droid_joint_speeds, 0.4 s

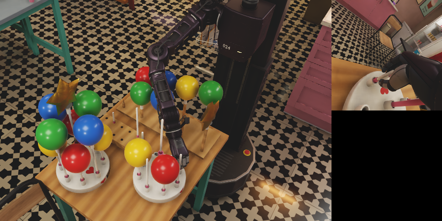R joints 72 18 -100 67 84 -26 -12, 588 45 102, 12 7 -99, 50 86 12, 17, tips 12 25 104, 19 54 105, 5 54 106, -8 34 55, -18 33 50. Torso joints 691. Base. Camera 1254 356 1204, -58 -35 -74, -55 83 4

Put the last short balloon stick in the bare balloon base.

[0.21, 0.08, -0.06, 0.22, -0.03, -0.09, 0.22, 0.70, 0.000, -0.009, 0.002, 0.002, 0.009, 0.002, 0.000, 0.008, 0.000, 0.000, 0.000, 0.000, 0.000, 0.000, 0.000, 0.000, 0.000, 0.000, 0.000]
